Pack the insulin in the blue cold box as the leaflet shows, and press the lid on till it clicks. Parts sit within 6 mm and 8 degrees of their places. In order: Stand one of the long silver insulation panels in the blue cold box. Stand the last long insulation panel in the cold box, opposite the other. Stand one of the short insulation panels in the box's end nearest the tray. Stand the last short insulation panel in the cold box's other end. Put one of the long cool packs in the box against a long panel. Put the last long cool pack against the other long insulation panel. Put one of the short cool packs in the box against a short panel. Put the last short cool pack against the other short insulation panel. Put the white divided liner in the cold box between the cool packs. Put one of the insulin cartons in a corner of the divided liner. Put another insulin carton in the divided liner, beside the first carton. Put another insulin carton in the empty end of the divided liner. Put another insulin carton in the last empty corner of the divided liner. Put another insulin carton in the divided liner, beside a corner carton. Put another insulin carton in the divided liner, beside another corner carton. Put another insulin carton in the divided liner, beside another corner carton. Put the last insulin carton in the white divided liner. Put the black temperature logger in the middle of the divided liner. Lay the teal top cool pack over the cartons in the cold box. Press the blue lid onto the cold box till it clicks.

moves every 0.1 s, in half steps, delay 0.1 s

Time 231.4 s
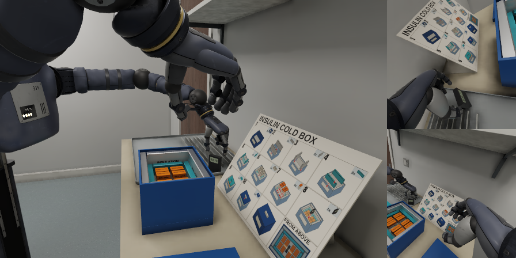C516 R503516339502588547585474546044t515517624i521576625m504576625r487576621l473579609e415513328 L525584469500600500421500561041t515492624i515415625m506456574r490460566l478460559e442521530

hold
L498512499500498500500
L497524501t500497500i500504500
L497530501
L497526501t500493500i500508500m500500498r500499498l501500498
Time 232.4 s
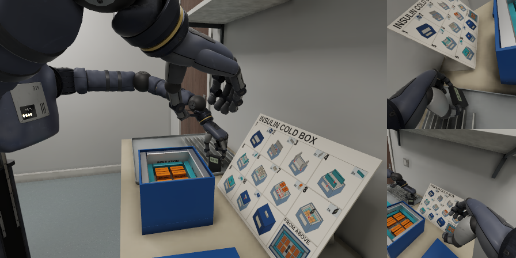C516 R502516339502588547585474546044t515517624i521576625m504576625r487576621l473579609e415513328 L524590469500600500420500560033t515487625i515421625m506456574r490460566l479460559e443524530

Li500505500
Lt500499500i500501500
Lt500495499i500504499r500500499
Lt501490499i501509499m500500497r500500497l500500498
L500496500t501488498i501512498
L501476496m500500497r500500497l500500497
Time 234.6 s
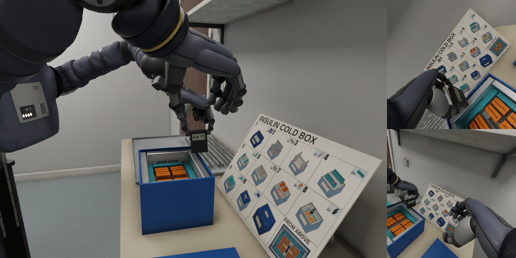C516 R502516339502588547585474546044t515517624i521576625m504576625r487576621l473579609e415513328 L502549415509599514401510495029t515485624i515424625m506455563r490457555l478458551e444489483

L419538477504476500500e500520461
L439552487503482499500e515550478
L460558493503490499500e520562488
L480548496502496501500e516552498
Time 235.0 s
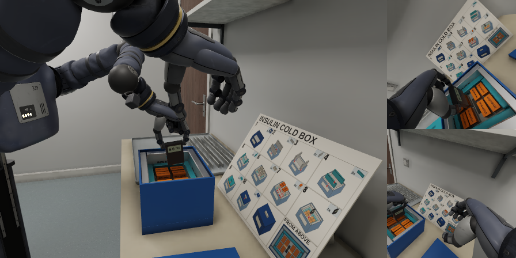C516 R502516339502588547585474546044t515517624i521576625m504576625r487576621l473579609e415513328 L486558410509598519403512480029t515485624i515424625m506455563r490457555l478458551e444493474

L492530499e511534500
L497514501
hold
hold
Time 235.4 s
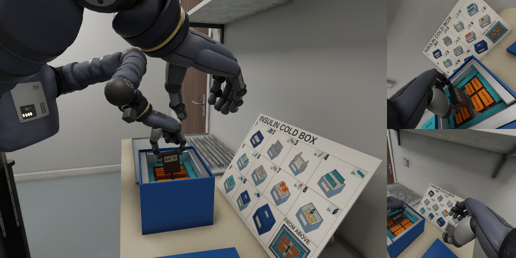C516 R502516339502588547585474546044t515517624i521576625m504576625r487576621l473579609e415513327 L485564410508598520403512479029t515485624i515424625m506455563r490457555l478458551e447501474

hold
hold
L501516496500498500500e504524500
L502532494498496499500e509546495
L503536497e509550499
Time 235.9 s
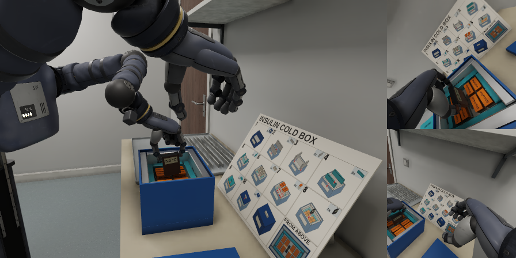C516 R502516339502588547585474546044t515517624i521576625m504576625r487576621l473579609e415513327 L485567410508598519403512478029t515485624i515424625m506455563r490457555l478458551e447503474

L504530501e508544501
L501522503e506534507
L497512501500500500500e504526501
L496508499e502520501
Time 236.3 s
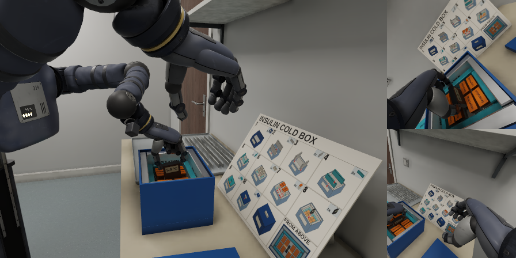C516 R503516339502588547585474546044t515517624i521576625m504576625r487576621l473579609e415513327 L485573410508598519403512477029t515485624i515424625m506455563r490457555l478458551e449513474

L498506495e500514500
L498506495e499506497
L497506497e498496493
L497506501495500502500e502496507
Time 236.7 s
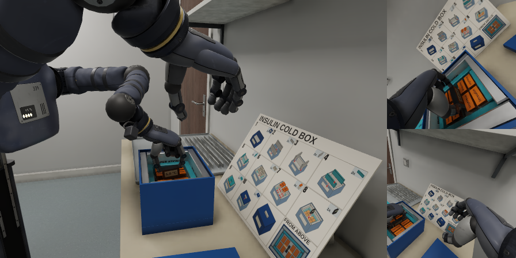C516 R503516339502588547585474546044t515517624i521576625m504576625r487576621l473579609e415513328 L485574409508598519403512477029t515485624i515424625m506455563r490457555l478458551e449516473

L498506506490500503500
L501510509490500505500
L503508508490500505500
L502506507
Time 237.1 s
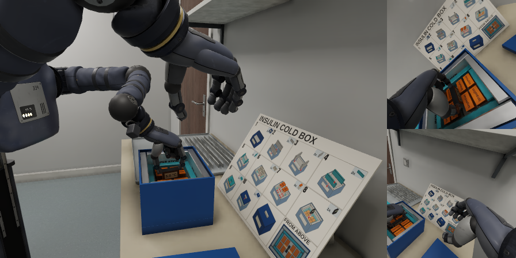C516 R502516339502588547585474546044t515517624i521576625m504576625r487576621l473579609e415513327 L485576410505599513403508476029t515484624i515424625m506455563r490457555l478458551e450516476

hold
hold
hold
L503512510490500505500
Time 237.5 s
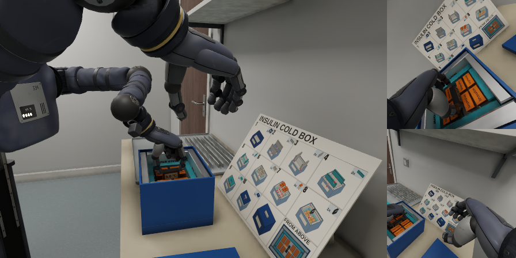C516 R502516339502588547585474546044t515517624i521576625m504576625r487576621l473579609e415513327 L485577410505599511403507476029t515484624i515424625m506455563r490457555l478458551e450517478

L506524517479500509500
L506528517482500508500
L503528510490500505500t500488498
L499522502
